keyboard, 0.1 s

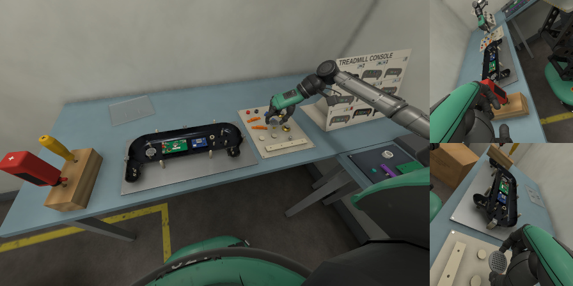R 248 423 444, 0 100 1, -100 0 0, 21, tips 15 22 124, 15 73 125, 6 44 65, -10 42 57, -21 41 52. L -522 293 96, 0 100 -1, -87 0 -49, 16, tips 17 -25 107, 17 -68 108, 6 -43 74, -10 -41 66, -21 -39 59. Base. Head -15 47. Camera 516, 2 79 62, 100 -2 0

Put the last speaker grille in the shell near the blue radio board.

R> a22 r1 s3 x15 L> x1
